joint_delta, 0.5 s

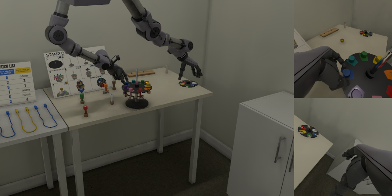R joints 33 -16 36 152 35 -158, 604 17 991, 0 0 -100, 100 0 0, 96, tips 15 -12 123, 26 105 124, 5 106 125, -16 106 122, -40 102 103. L joints -28 -3 86 -23 -20 80, 304 250 931, 32 -43 -84, -62 -77 16, 19, tips 15 -23 125, 22 -69 126, 5 -44 74, -11 -40 66, -27 -38 59. Torso joints 769. Base. Camera -457 -1344 1608, 46 79 -41, 87 -49 1

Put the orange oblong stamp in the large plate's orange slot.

L450527601569451454501t500501500i499500500m500500500r500500499l500500500 B500500500
